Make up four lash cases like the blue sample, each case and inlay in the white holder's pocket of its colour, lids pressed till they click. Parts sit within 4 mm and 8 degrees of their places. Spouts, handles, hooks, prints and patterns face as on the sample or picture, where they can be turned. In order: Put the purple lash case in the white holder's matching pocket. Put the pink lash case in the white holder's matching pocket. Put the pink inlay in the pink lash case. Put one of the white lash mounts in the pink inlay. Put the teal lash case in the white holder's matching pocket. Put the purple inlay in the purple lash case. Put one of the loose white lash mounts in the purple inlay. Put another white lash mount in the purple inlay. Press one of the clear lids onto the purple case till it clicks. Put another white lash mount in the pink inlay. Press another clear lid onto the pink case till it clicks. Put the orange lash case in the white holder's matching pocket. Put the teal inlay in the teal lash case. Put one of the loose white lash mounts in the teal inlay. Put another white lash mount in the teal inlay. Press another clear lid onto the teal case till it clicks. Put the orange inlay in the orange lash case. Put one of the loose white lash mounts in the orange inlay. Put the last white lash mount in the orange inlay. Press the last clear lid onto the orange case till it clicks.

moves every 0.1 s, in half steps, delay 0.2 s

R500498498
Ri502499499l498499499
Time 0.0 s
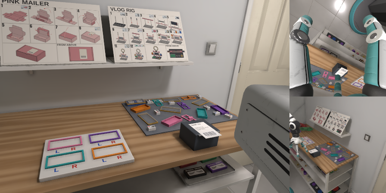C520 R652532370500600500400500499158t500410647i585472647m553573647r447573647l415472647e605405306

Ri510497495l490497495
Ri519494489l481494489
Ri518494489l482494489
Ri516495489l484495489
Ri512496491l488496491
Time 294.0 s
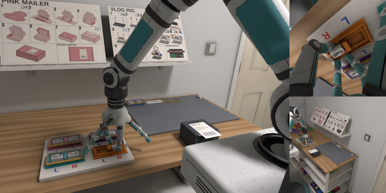C520 R480602401500600500464500593036t500474647i613464629m516521647r485521647l387463629e540465366

R497496505
R497498507
R500498508
R500498508
R499498506
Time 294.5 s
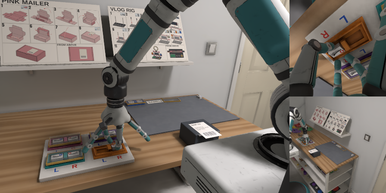C520 R479602402500600500463500593037t500474647i613464629m516521647r485521647l387463629e540465366

hold
hold
R503498495
R505498493
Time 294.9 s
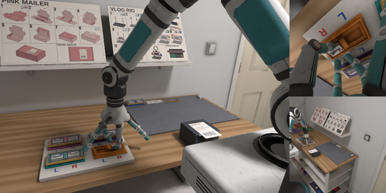C520 R478602404500600500463500593037t500474647i613464629m516521647r485521647l387463629e540466367

R505496493
hold
hold
hold
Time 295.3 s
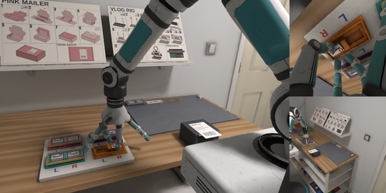C520 R479601403500600500464500593037t500474647i613464629m516521647r485521647l387463629e540465366

R502482500t500505500m497496500r502497500
R504460499t500508500m495494500r504494500
R506430501500502500500t500511500m494491500r506492500
R511412506500506500500t500506499m496495499r507491499
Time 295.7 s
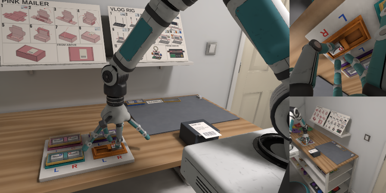C520 R479599403500600500463500593033t500476647i613464629m514520647r485520647l387463629e540465366

R535408527504522501500t500506499m496494499r504495499
R560418552509538502500t500503499m498497499
R583448572513552503500t500504498i498501502m498497498r501499498l502501502
R593478580515560505500t500501500i500500499m499499500r500499500l500499500
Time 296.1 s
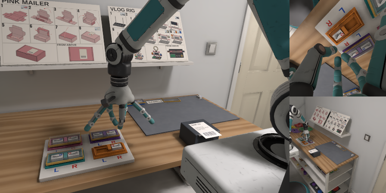C520 R484581407499600502474497597014t500486646i613464629m509513647r492512646l387463629e550458361

R596494584516562507500i500499500m499499500l500500501
R596498586516562507500t500501500i497501502m499499500r501499500l503501503
R598500585514562509500t500502499i496501504m499498499r501498499l504502504
R598500585515562513500t500501500i501500499m499499500r501499500l499500499
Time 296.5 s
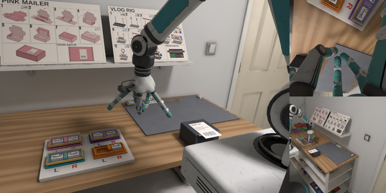C520 R503577424498599513518487598011t500487646i613463629m508511646r492511646l387463629e562453360

R601500587516564515500t500501499i501500499m499499499r501499499l498499498
R601500587516562515500t500501499i498501502m499499499l499500499
R598498585516562517500t500499501i502499498m500500501r500500501l497499497
R596500586516560519500t500499500i501499499m499500500r500501500l497499497
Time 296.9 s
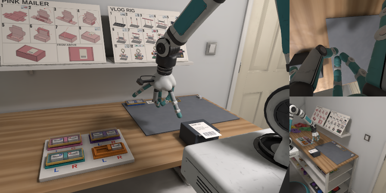C520 R524577443497597524561483577007t500489645i611464631m507509646r493510646l390464632e569452362

R598500585515560521500t500501500i498501502r501499500l499499499
R599500587515560523500t500502499i495502504m498498499l501500501
R599500587516560525500i495502504l502501501
R599500587514558528500i496501503m499499499l502501502
